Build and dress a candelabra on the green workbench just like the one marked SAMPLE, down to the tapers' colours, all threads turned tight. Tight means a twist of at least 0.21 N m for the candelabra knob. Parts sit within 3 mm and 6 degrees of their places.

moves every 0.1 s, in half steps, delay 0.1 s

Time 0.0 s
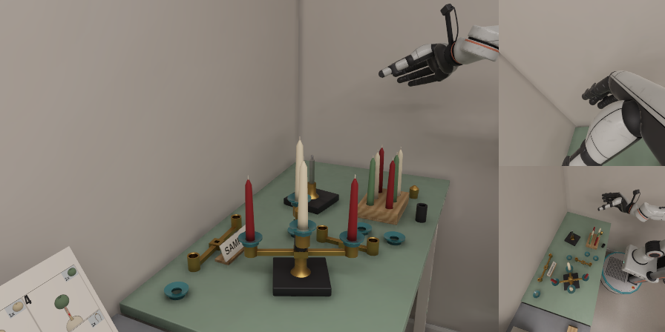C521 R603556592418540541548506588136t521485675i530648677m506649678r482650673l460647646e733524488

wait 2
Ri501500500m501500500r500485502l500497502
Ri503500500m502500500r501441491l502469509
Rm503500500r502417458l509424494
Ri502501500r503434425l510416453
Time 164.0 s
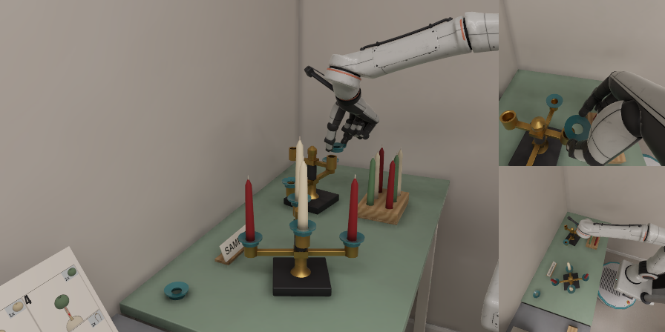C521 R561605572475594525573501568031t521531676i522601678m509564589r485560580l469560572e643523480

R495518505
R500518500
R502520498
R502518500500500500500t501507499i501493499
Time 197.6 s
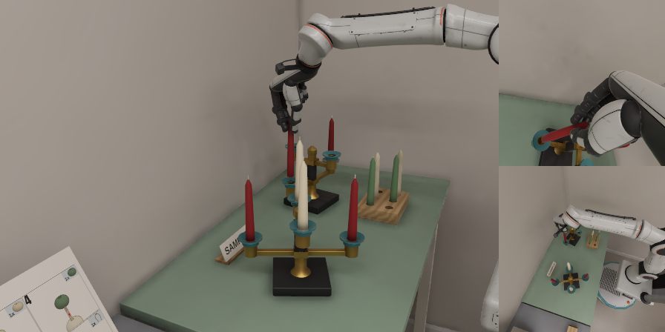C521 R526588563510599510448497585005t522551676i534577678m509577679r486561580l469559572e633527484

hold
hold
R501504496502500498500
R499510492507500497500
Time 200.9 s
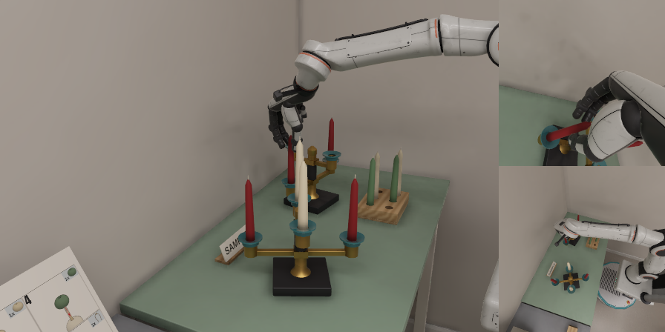C521 R526601561513598515447494585029t521540677i534591678m509591678r486559585l469556578e632527483

Rr500499506l501500502
Rl501500502
Rr500500503l500500502
R502496498l500500502
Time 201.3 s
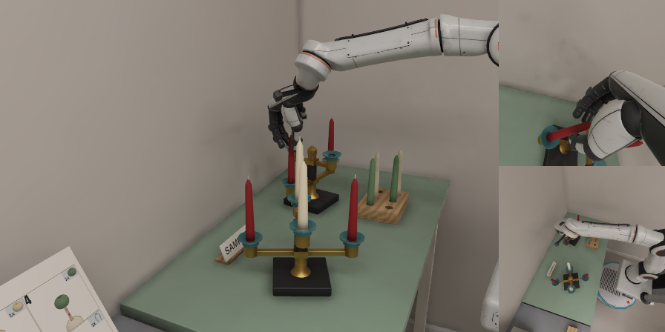C521 R526601561513598515447494585028t521542677i534591678m509591678r486557593l470556581e632527483

R501480496r500500501l500500503
R499458494t500498500i500502500m500502500
R497442493
R497434492502502500500l501499501
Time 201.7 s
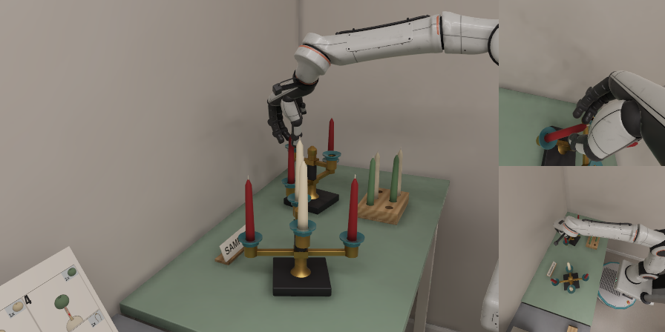C521 R525595560513598515447494585030t521541677i534592678m509593678r486557594l469556584e632527482

R527444496502504500500
R565456499504504503500
R596480508506504503500
R609500512506506503500
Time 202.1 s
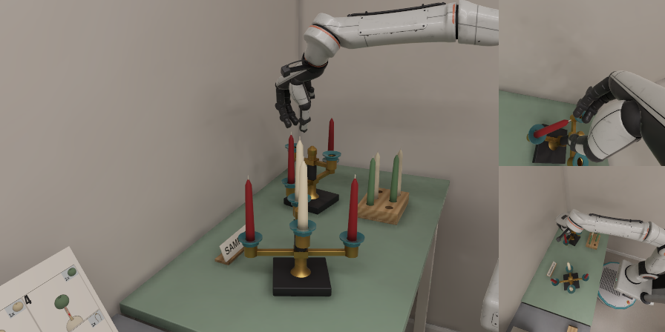C521 R533585560512598517450491586032t521540677i534593678m509593678r486557594l470555585e638524480

R609518516504506501500
R609526516502506498500
R607530515500506498500
R605532517498508498500
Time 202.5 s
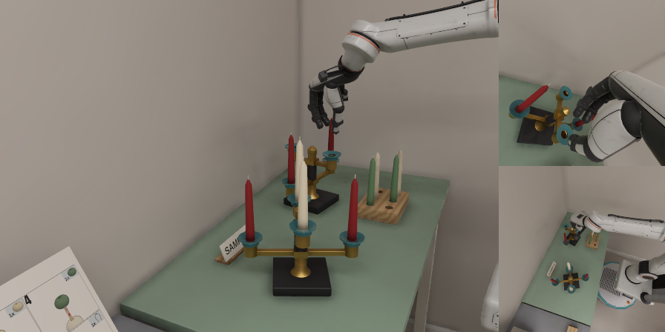C521 R557589563512597519453488588032t521540677i534593678m509593678r486557594l470555585e656519473

R603534517497506495500
R601538515495504495500
R595542514495504495500
R581544514495502495500
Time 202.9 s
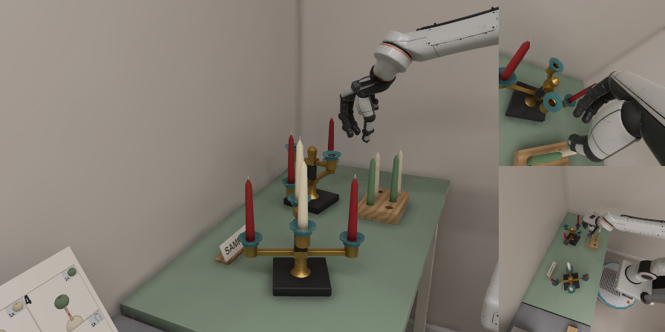C521 R579597566513598516456491590032t521540677i534593678m509593678r486557594l470555585e668518466

R557544510
R531536507498500498500
R514522502
hold
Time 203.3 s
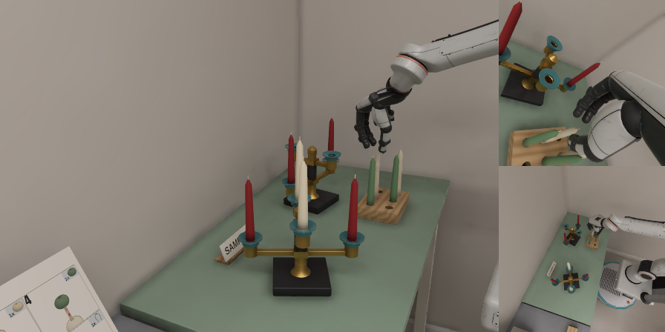C521 R589606568515598514456494590032t521540677i534593678m509593678r486557594l470555585e671518463

hold
R500498500
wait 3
R498500500
hold
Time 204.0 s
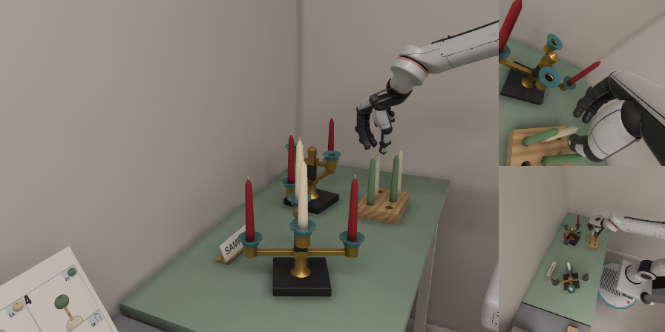C521 R590606568516598514457494590032t521540677i534593678m509593678r486557594l470555585e671518463

hold
R502498500
hold
R504504503
R505520507500502500500
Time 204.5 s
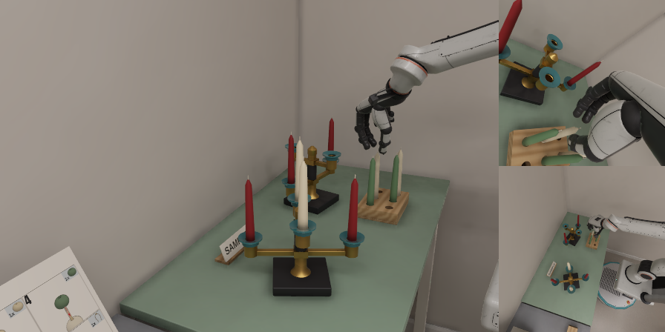C521 R589606568516598514456494590032t521540677i534593678m509593678r486557594l470555585e671518463

R508536511498502502500
R510546512
R509544509t500505500i500495500m500496500
R507536505
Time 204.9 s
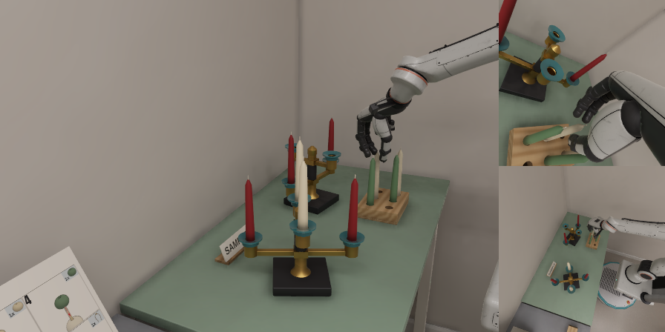C521 R591614570515598512457495590032t521540677i534593678m509593678r486557594l470555585e669518465

R505526505502502500500t500505500i500495500m500496500
R504514503t500504500i500495500m500496500
Rt500504500i500495500m500496500
Rt500504500i500495500m500495500
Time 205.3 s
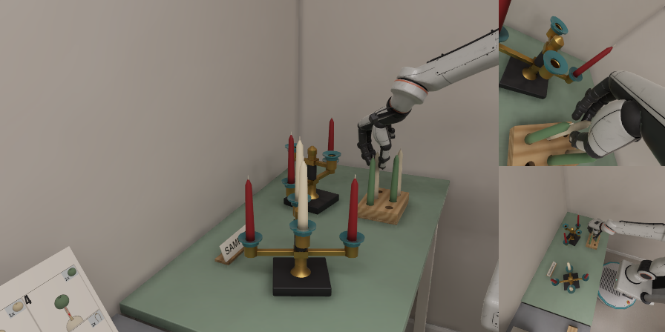C521 R592620571515598513458495591018t521547677i534586678m509587678r486557594l470555585e667518467

Rt500504500i500495500m500495500
Rt500505500i500494500m500495500
Rt500505500i500494500m500495500
Rt499500500i500494500m500500499
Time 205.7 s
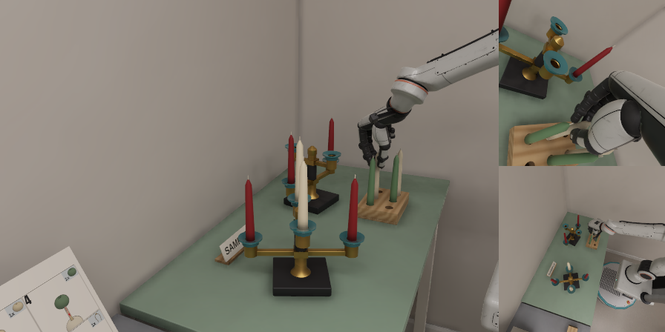C521 R592619571515598513458495591008t522551677i534579678m509582678r486557594l470555585e667518467

Rt500505498i499498499m500498499r500500499
Rt501511496i498497498m500495498r500500496l500501497
Rt502513496m500494498l501501496
Rt501510497i499496498r500500496l501501496
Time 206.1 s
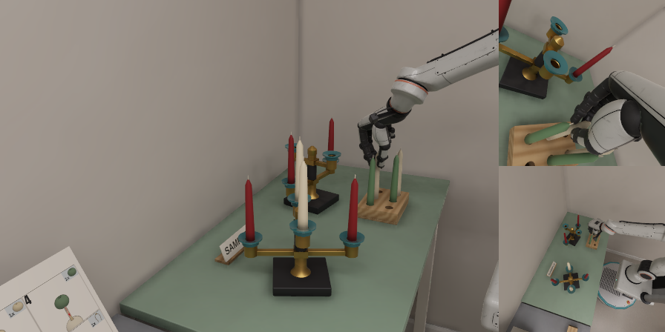C521 R592619571515598513458495591006t521552676i534577678m509582678r486557592l470556582e667518467

Ri499495498r500500496l501501496
Rr500500496
R500492498r500501496l500501497
R500472498r500501496l500501497
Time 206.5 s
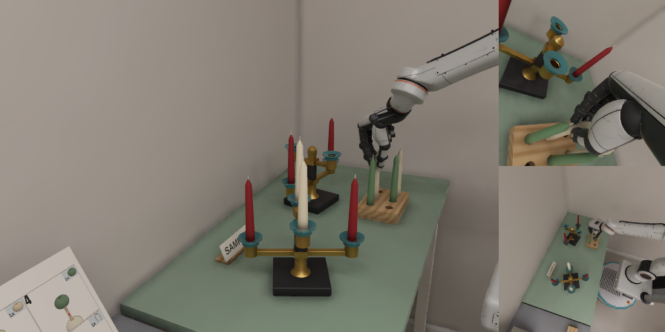C521 R592619571515598513458495591005t522553676i534577678m509581678r486557587l470557578e667518467

R502452500
R502438500r499501496l500501497
R498426502l500501497
R490414503498502500500r499501497
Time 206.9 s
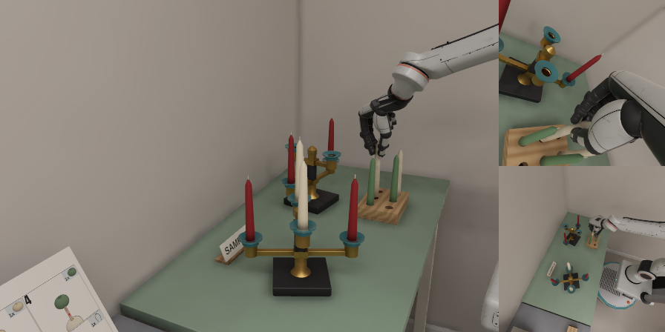C521 R592609571515598513458494591005t522553676i534577678m509581678r486558582l469559574e669518465

R479406503500504500500t501511496m499494497r500502498l500501499
R465404503t501513496i499494498m499493497
R451406503502502498500t501514496m499492497r500502499
R437414503503504496500
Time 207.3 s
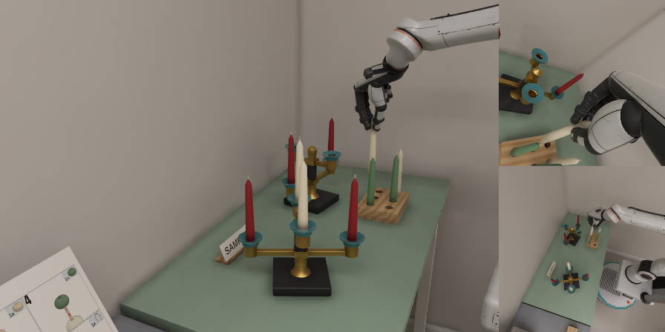C521 R586588572515598513460494591004t522553676i534577678m509581678r486560580l469560572e670518464

R431422500500504498500
R423426499498506502500m500492496
R423438501495506503500
R421458505493506505500
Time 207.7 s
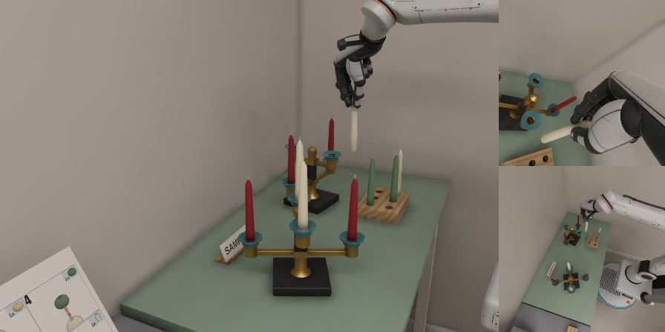C521 R570572572516598512464494593004t522554676i534576678m509581678r486561579l469560572e661518472

R434484509493504507500
R460510508495504505500
R485522506
R498514502
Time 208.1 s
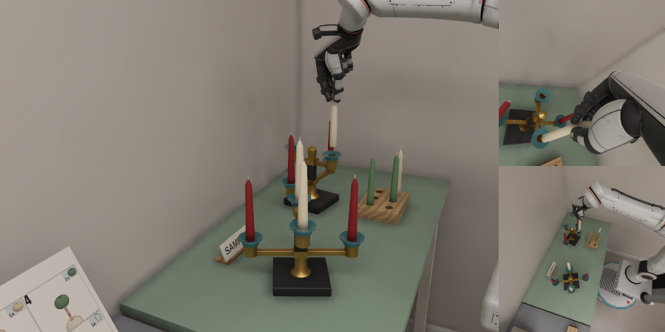C521 R558570573513599507467498594004t522554676i534576678m509581678r486561579l469560572e649521479

hold
hold
hold
hold
hold
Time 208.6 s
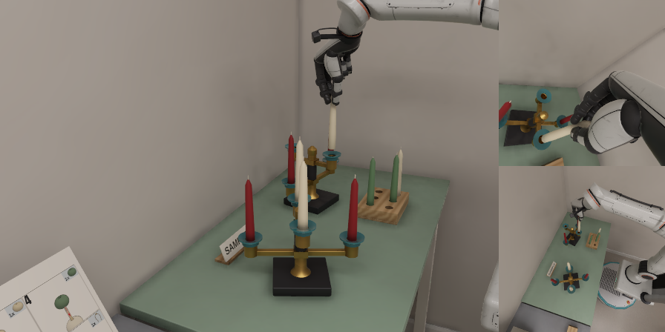C521 R558571573513599508467497594004t522554676i534576678m509581678r486561579l469560572e649521480

R504498499
hold
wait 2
R500506498502500500500
R501516496504500499500
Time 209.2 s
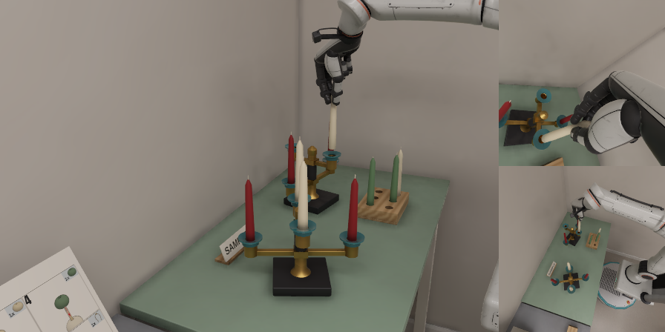C521 R558571573513599508467497594004t522554676i534576678m509581678r486561579l469560572e649521479

R499520494506500499500
R501518496
R502518498
R502522498
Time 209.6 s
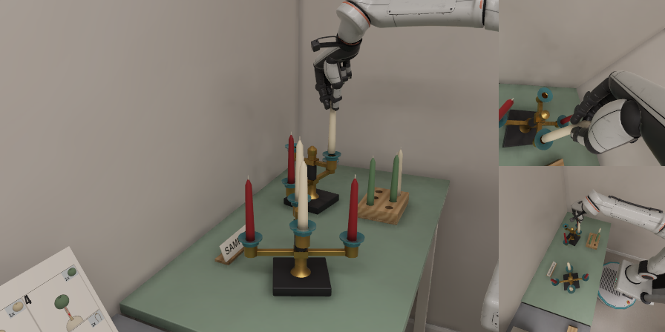C521 R557575573513599511467494594004t522554676i534576678m509581678r486561579l469560572e650521478

R502528498t499513496
R502532498
R502530500
R502524500
